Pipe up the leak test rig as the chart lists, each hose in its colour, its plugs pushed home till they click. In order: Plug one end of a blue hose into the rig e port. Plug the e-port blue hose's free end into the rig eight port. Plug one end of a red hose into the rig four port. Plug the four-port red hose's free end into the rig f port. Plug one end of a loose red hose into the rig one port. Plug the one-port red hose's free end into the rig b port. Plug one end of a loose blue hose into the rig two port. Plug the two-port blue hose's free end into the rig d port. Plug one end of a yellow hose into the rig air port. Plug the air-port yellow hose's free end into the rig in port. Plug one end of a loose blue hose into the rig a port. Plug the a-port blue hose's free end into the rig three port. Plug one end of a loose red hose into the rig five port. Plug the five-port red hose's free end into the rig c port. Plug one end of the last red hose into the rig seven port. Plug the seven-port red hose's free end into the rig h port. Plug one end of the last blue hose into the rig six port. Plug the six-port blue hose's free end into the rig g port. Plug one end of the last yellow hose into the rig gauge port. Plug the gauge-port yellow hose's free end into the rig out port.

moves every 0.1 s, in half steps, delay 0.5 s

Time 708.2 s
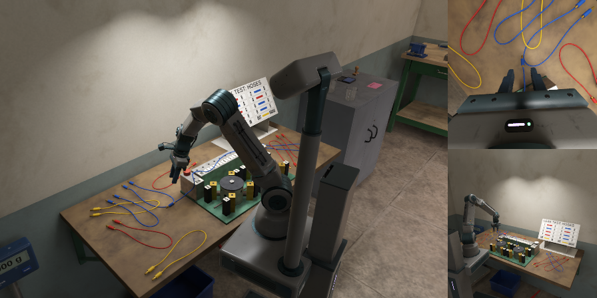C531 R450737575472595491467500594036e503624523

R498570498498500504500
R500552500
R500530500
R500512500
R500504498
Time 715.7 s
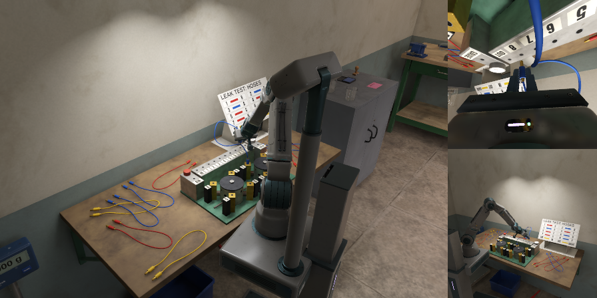C531 R529736663483574565403500475013e559626569

R500514500e506510512
R502516500e506510512
R500518500e504510512
Re502510510
hold
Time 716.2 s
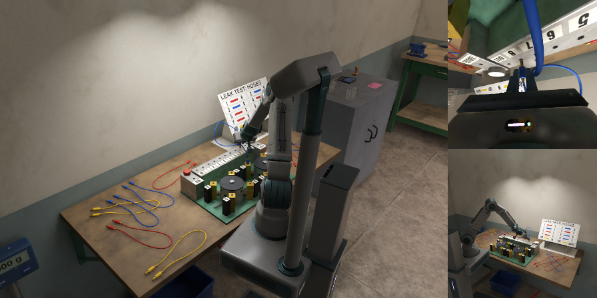C531 R529740663483574566403500475013e560628571

hold
hold
hold
hold
R500514502
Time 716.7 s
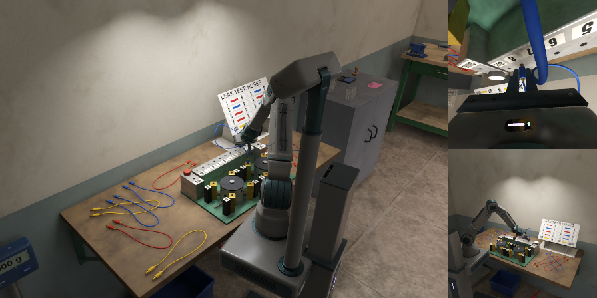C531 R529743663483573566403500475013e561630573

R500524500498500500500
R500532502
R500534502494500498500
R500532502
hold
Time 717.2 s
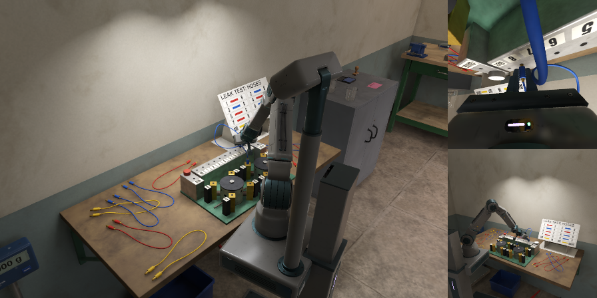C531 R529743663483573566403500475013e561630573

hold
R500518502494500500500
R500510500
R500504500
R500498500
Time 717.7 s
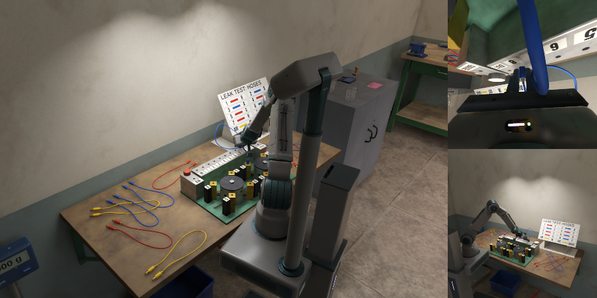C531 R529744663483572567403501475013e562632575

hold
R500498500500500500500
hold
hold
R500498500500500500514
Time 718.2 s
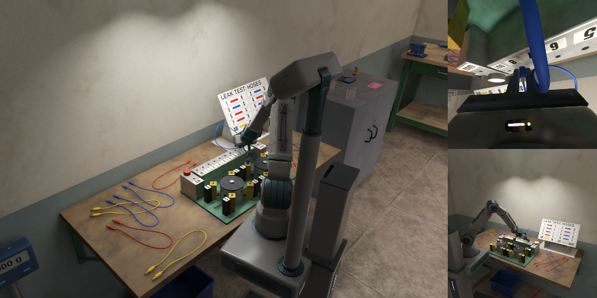C531 R529744663483573566403500475013e562631575

hold
hold
hold
R500498498
R502490492
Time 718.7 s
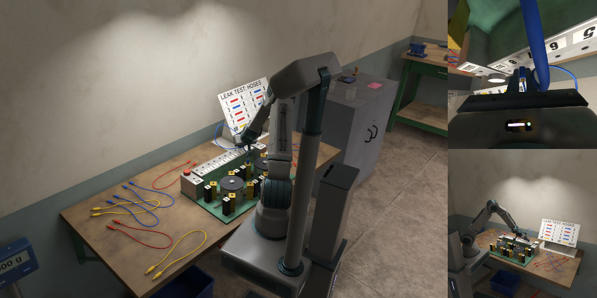C531 R529744663483574565403500475013e561631574

R504476484
R508450472
R510426462
R508408456500498498500
R500408458500494496509
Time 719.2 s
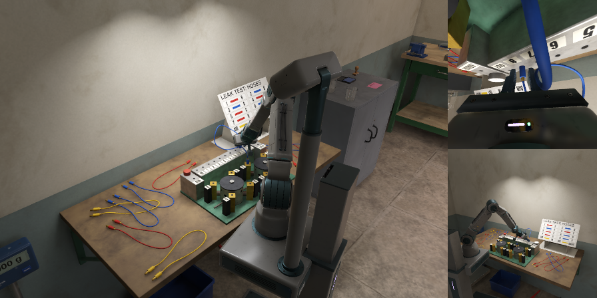C531 R529744663483574565403500475027e561631574

R480428468498482490500
R458454480494470486500
R436484494492456478500
R420502503494446472500
R412510505496442468500
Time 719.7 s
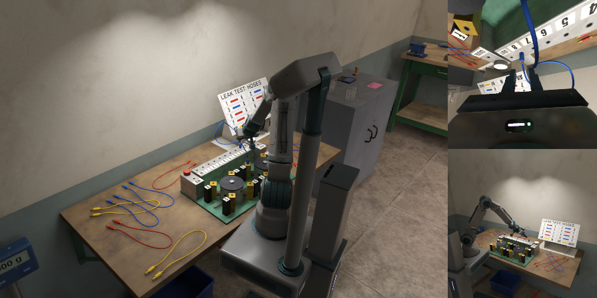C531 R531728654483574565403501474027e560621561

R412508505498442466500
R412504505500444462500
R414502507500444460500e436518520
R414502507502446460500
R416502509506448458500
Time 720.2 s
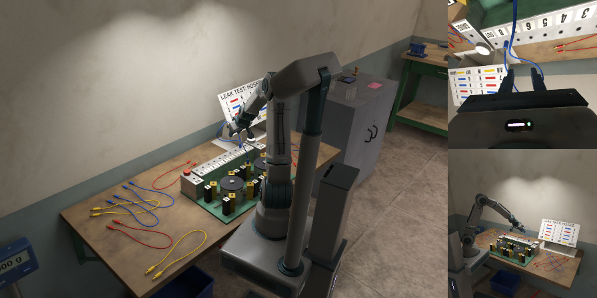C531 R517720651476580555419514443036e553617553

R418502509508450456500
R418500509510452456500
R420504511510454454500
R426510511512456452500
R436528508510460448500
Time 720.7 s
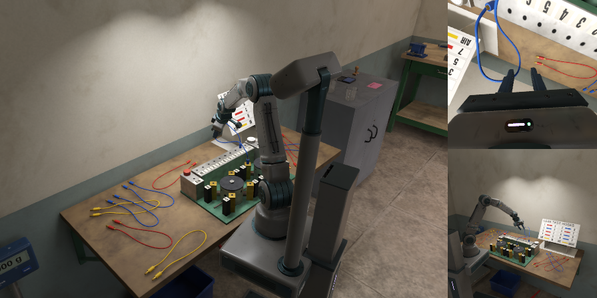C531 R495721653480588543463534413036e540621559

R456548506508464444500
R474566508506468442500
R482574508506468440500
R484578506508470436500
R484578506510470436500
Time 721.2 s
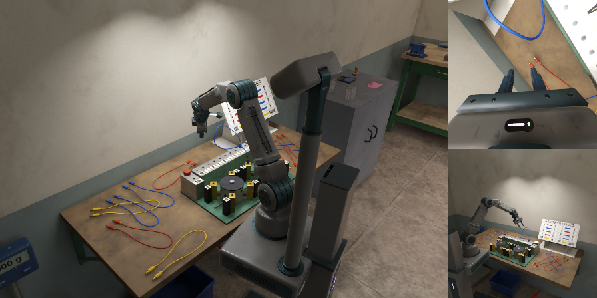C531 R476723655498589545517545412036e522629562

R482578506512472436500
R484576508512474438500
R486572506512478448500
R490566504510482460500
R494548502508488478500
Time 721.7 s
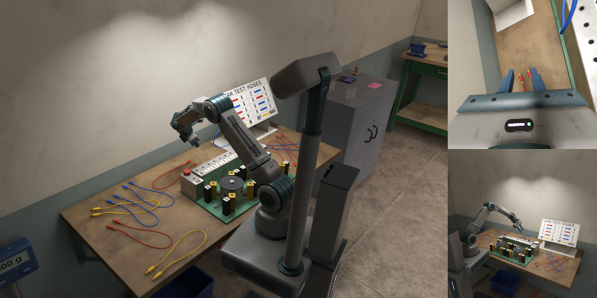C531 R470740657530579553561528425036e501645566

R498534502504494490500
R500516502
hold
hold
hold
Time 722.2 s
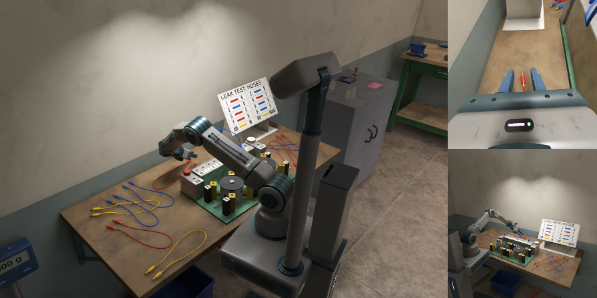C531 R467758658548556567581501441036e482669564

hold
R502512504500500500493
R502526506498500502500
R504538510498498502500
R502538508498498502500
R502534506498498500500
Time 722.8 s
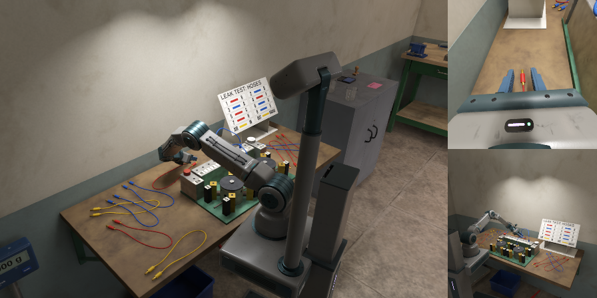C531 R466761658549554568581500442036e480673564

R500528502
R502520502
R500512500
hold
hold
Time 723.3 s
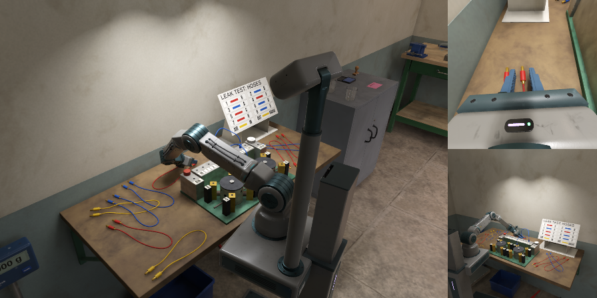C531 R467768660547556568582500443029e480678566

R500500500
R500500500500500500472
hold
hold
hold
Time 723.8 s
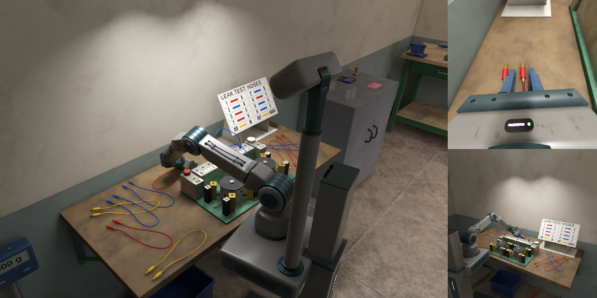C531 R467772660547556568582500443029e479681567

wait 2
R502486498
R502470496498502504500
R500442490492508514500
R502424480486514526500
R502408466480520540500
R502402454474526552500
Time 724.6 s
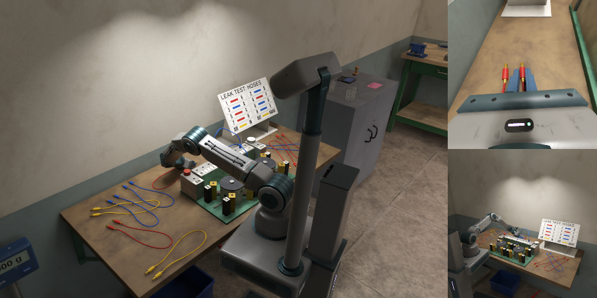C531 R467772660547556568582500443012e479681567

R498396450470528562500
R496396450472526566500
R496396450474526566500
R496398446476524564500
R504412438476524560500
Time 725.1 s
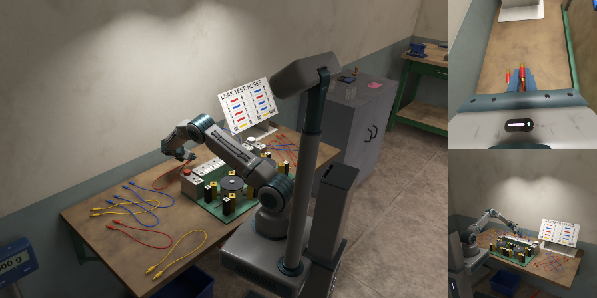C531 R467758656543568559576508436012e487664567

R513430428474526556500
R531458420472528552500
R549480422470532548500
R574496439472540544500
R588500467474550542500
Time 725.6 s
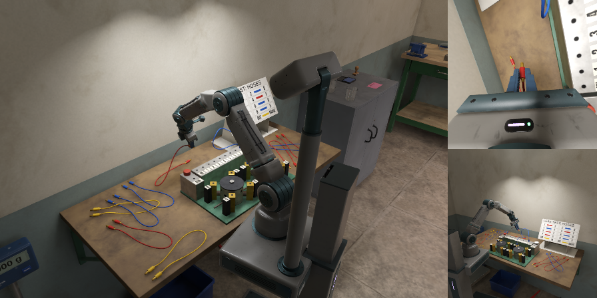C531 R466732644508593536550527418012e513635564

R598508499478556540500
R600516523482560536500
R592532543484560532500
R578542551488556528500
R556552546492542520500
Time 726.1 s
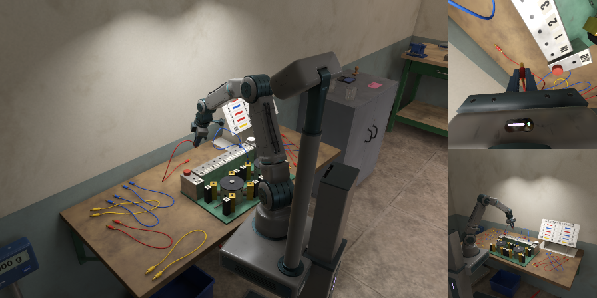C531 R475722626473595518513523404012e537620555

R538552532496528514500
R518544516498514506500
R506532504
R500516500
hold
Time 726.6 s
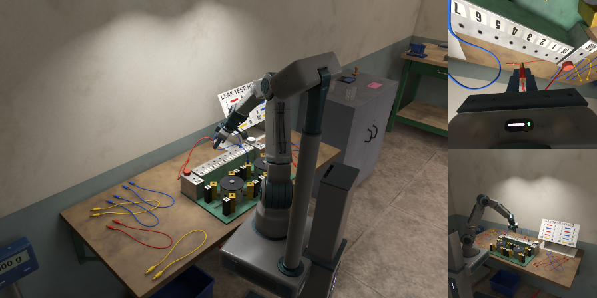C531 R498727632455586524461505408013e554619557

hold
hold
hold
R498508500504500506500
R498514500506500512500
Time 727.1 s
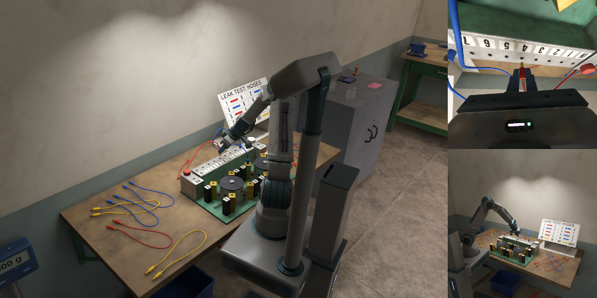C531 R503736636453584528449500414013e560624565

R500516500
R500514502502500506500
R496516500
R498516500502500502500
R502516500
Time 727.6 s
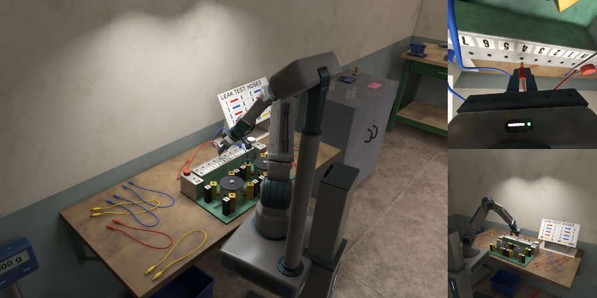C531 R503737636452583529449500414013e561624566

R500516500
R498514502
hold
hold
R500514500
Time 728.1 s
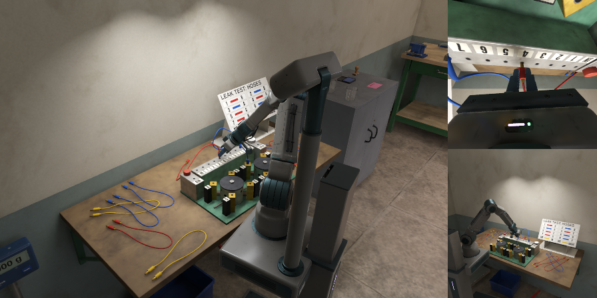C531 R503741636448580531449500414013e570629570

R498524500498500498500
R498532500
R498534502496500496500
R496528502
hold
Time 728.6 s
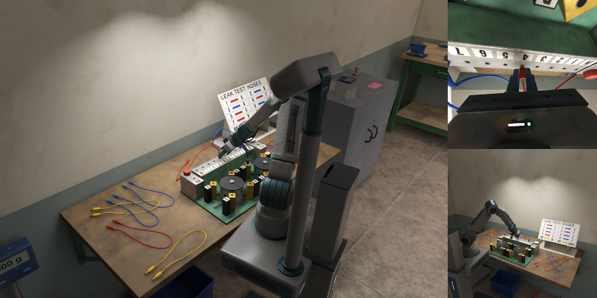C531 R503742636448580531449500414013e572631572

hold
hold
R498516500498500496500
R500508500498500498500
R500502500
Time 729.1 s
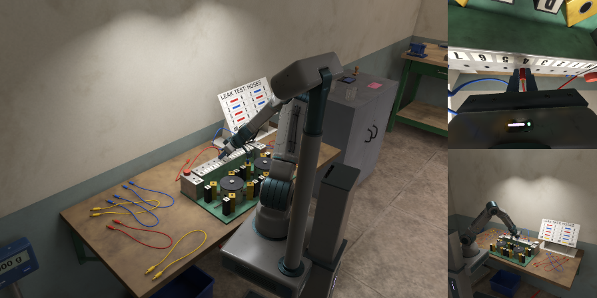C531 R503745636447579531449500414013e574633574

R500498500
hold
hold
R500498498500500500514
hold
R500498500
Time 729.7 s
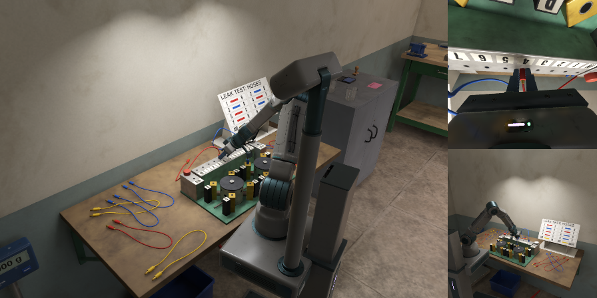C531 R503745636447579531449500414013e574633574

hold
R500498500
R506488496
R514474492
R524448486
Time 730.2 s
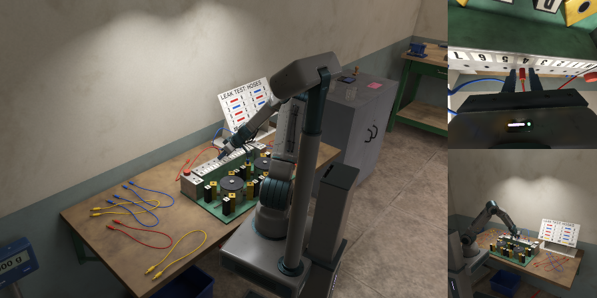C531 R503744636448580531449500414027e572632573

R532424480
R532406480500498498500
R524406484500492496509
R496430498502480492500
R468460512506466488500
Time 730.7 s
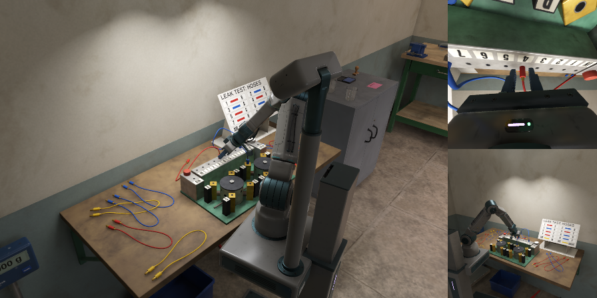C531 R504742636448580531449500414027e572630571

R438488528510454480500
R420504541514448472500
R410508545518446466500
R410506549524448464500
R414502549528452462500
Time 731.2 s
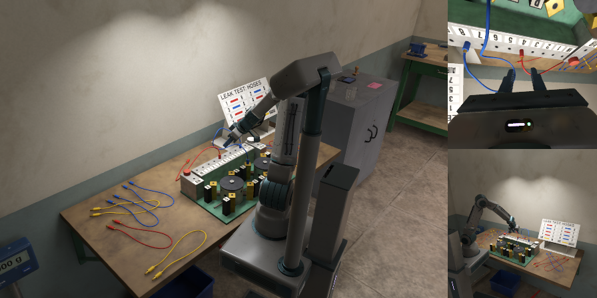C531 R510721632449581528454502411036e566617553

R414500551530456460500
R412498553532458458500
R414500553534462456500
R422508551536466454500
R432522546536468452500
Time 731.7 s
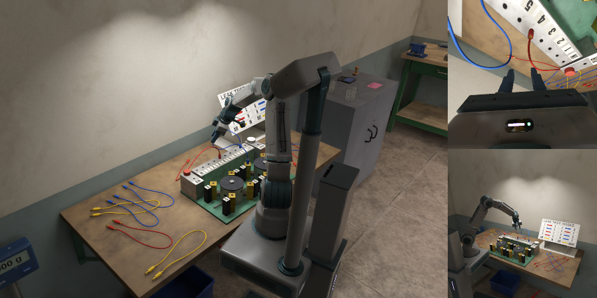C531 R491721641459590518498519402036e552623564

R448546538534470448500
R464568530530472444500
R476586524530474440500
R482592522532472438500
R484596520534470438500
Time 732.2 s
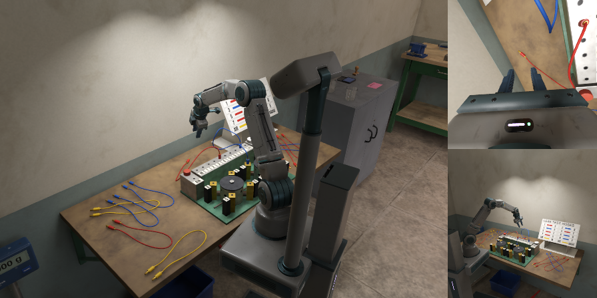C531 R470722654485593533543536417036e528632570

R484592520534470440500
R486586516530474448500
R488578512524480460500
R496558508514488478500
R500540504506494490500
